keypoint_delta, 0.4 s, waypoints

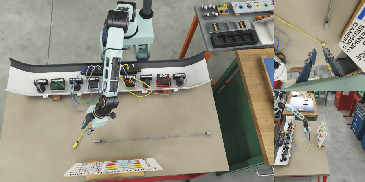R -206 1293 357, -47 85 -22, 43 0 -90, 29. Base. Camera 1397, 4 91 41, 100 -5 0

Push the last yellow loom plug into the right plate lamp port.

R446539518501474409537473439
